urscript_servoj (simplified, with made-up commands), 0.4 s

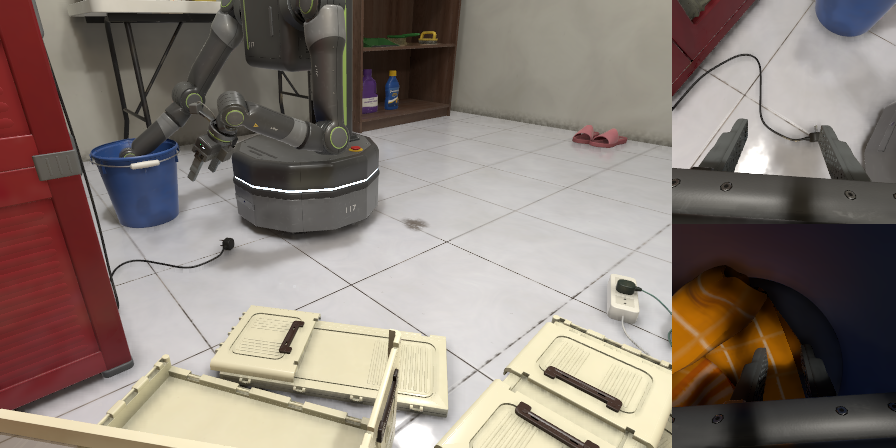R joints 32 11 22 21 -59 -140, 507 -286 27, -6 12 -99, 76 65 3, 32. L joints 3 11 114 41 -94 -49, 443 172 290, 27 -52 -81, -88 -47 0, 70. Torso joints 196. Camera 820 1244 634, -55 -72 -42, -79 61 -1
right: servoj([0.5656, 0.1837, 0.3913, 0.3649, -1.0350, -2.4463])
right: rq_move(181)
left: servoj([0.0446, 0.1884, 1.9827, 0.7200, -1.6345, -0.8562])
left: rq_move(93)
set_torso([0.196])

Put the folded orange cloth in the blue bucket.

right: servoj([0.5666, 0.1835, 0.3897, 0.3651, -1.0342, -2.4467])
right: rq_move(255)
